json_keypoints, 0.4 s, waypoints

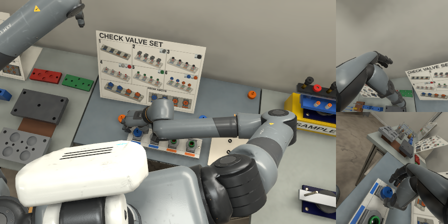R 408 -29 68, -1 0 -100, 42 91 0, 45, tips 17 15 123, 26 77 125, 6 78 125, -13 40 64. L 624 47 506, 0 0 -100, -100 0 0, 96, tips 17 13 122, 29 -106 123, 6 -107 125, -18 -107 121. Camera 24 -73 1032, 41 -9 -91, -21 -98 0
{"right": {"points": [409.1, -29.1, 188.1, 394.7, -58.5, 68.1, 422.2, 0.7, 68.0], "thumb": [16.9, 15.5, 123.4], "index": [26.3, 76.8, 124.6], "middle": [5.6, 77.8, 124.7], "ring": [-13.2, 40.2, 64.2]}, "left": {"points": [624.4, 47.2, 626.2, 566.4, 47.2, 506.2, 682.4, 47.2, 506.2], "thumb": [16.9, 12.6, 122.0], "index": [29.1, -106.0, 123.5], "middle": [5.6, -106.9, 124.6], "ring": [-18.0, -107.0, 121.0]}}

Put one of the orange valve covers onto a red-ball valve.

{"right": {"points": [456.1, 1.5, 209.3, 441.8, -27.7, 89.4, 468.9, 30.8, 89.3], "thumb": [16.9, 16.5, 123.5], "index": [26.5, 77.0, 124.5], "middle": [5.6, 76.9, 124.5], "ring": [-13.3, 40.0, 65.9]}, "left": {"points": [624.5, 47.3, 626.1, 566.5, 47.4, 506.1, 682.5, 47.3, 506.1]}}
